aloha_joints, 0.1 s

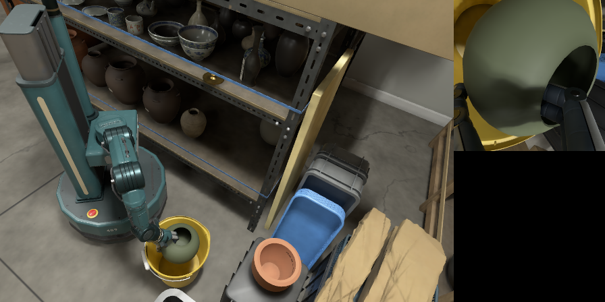R joints 71 7 68 100 67 31 -157, 276 -408 293, 46 12 -88, 85 22 47, 48, tips 0 -71 117, 10 -9 99, -10 -9 97. Torso joints 237. Camera 276 -913 1424, 22 65 -73, 97 -21 11
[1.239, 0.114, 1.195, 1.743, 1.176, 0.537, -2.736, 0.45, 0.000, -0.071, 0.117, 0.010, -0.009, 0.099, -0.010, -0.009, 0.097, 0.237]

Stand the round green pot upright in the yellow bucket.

[1.227, 0.133, 1.378, 1.591, 1.228, 0.529, -2.800, 0.31, 0.000, -0.060, 0.122, 0.010, -0.012, 0.094, -0.010, -0.013, 0.091, 0.237]
